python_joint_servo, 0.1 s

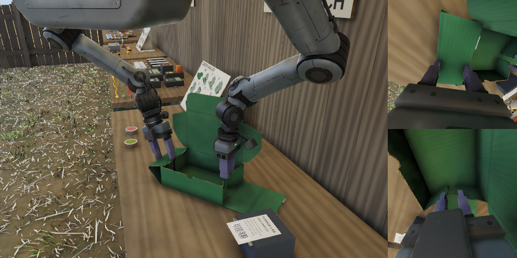R joints 43 26 -91 82 -58 -37 49, 342 -117 77, -1 0 -100, 100 -7 -1, 28. L joints 44 38 -96 89 -39 -19 -58, 335 124 84, -2 -31 -95, -5 -95 31, 57. Torso joints 678. Base. Camera -461 -436 611, 80 44 -40, 48 -88 -2
right.servo_j([0.743, 0.457, -1.585, 1.428, -1.020, -0.643, 0.862])
right.gripper.move(0.028)
left.servo_j([0.766, 0.658, -1.683, 1.550, -0.681, -0.332, -1.004])
left.gripper.move(0.057)
torso.move(0.678)
base.move(0.000, 0.000, 0.000)

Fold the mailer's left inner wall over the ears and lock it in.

right.servo_j([0.736, 0.457, -1.590, 1.417, -1.013, -0.634, 0.851])
left.servo_j([0.758, 0.653, -1.683, 1.545, -0.664, -0.319, -1.013])
left.gripper.move(0.056)
